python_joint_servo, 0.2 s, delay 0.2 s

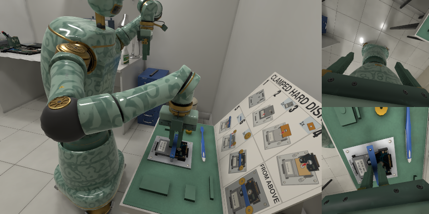R joints 83 69 -60 110 128 -124 1, 499 -370 40, 0 0 -100, 99 -17 0, 13. L joints 146 27 -87 124 164 -106 130, 342 69 227, 0 0 -100, 0 -100 0, 110. Torso joints 169. Base. Camera 448 -805 397, -1 88 -47, 100 5 7
right.servo_j([1.456, 1.197, -1.048, 1.914, 2.232, -2.173, 0.026])
right.gripper.move(0.013)
left.servo_j([2.552, 0.478, -1.525, 2.156, 2.859, -1.854, 2.268])
left.gripper.move(0.110)
torso.move(0.169)
base.move(0.000, 0.000, 0.000)

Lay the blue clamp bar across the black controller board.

right.servo_j([1.425, 1.197, -1.043, 1.914, 2.193, -2.139, 0.003])
right.gripper.move(0.000)
